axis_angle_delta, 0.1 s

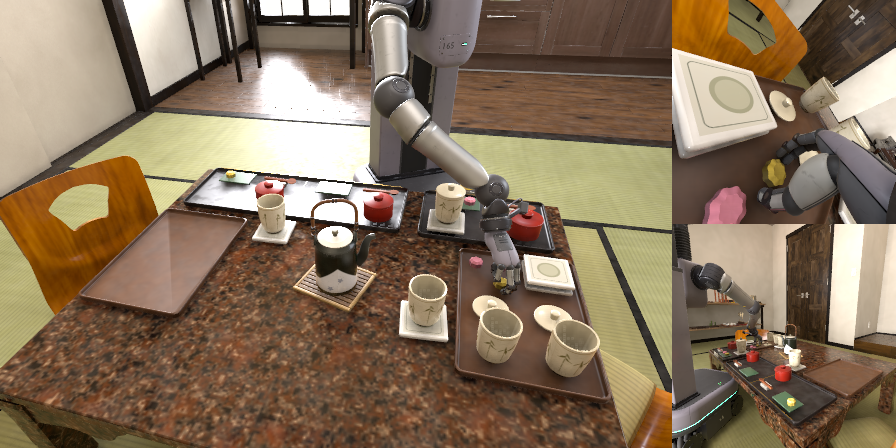R 591 -78 342, 0 0 -100, 99 -12 0, 41, tips 12 13 104, 20 66 105, 5 67 105, -8 34 55. Base. Camera 1159 -591 996, -79 20 -58, 26 97 -3

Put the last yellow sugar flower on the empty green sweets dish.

position: 0.0 0.0 0.0; gripper: 3.1; thumb: 0.0 0.7 0.0; index: 0.0 -0.8 0.0; middle: 0.0 -0.8 0.0; ring: 0.0 0.0 0.0
base: 0.0 0.0 0.0
